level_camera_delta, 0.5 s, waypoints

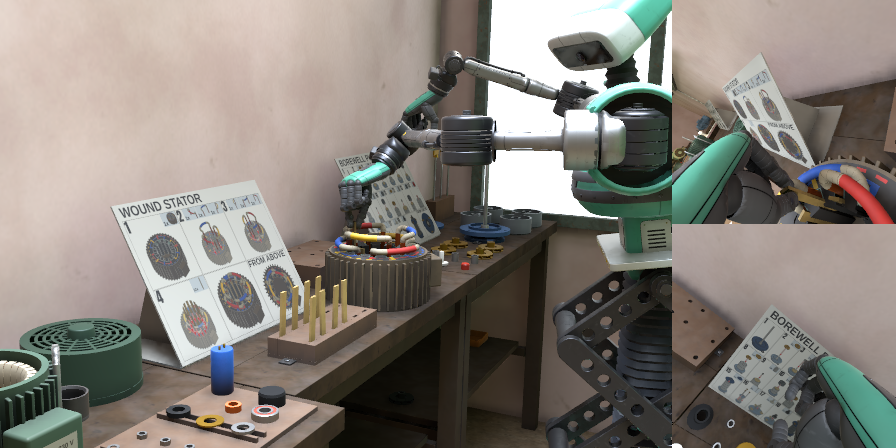R 224 185 2186, 11 99 -6, -88 12 46, 12, tips 18 28 107, 17 67 107, 7 43 74, -10 40 65, -22 39 59. L 42 325 1759, -6 97 -24, 91 15 40, 0, tips 15 -37 125, 16 -53 126, 6 -44 69, -10 -41 61, -22 -40 55. Base. Camera 1250, 0 18 98, 100 -1 0

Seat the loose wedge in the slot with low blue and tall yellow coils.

R500500500500500500501t500500500i500500500m500500500r500500500l500500500 L500501499500500500511t500507499i499488500m500500504r500500502l500500502 B500500500
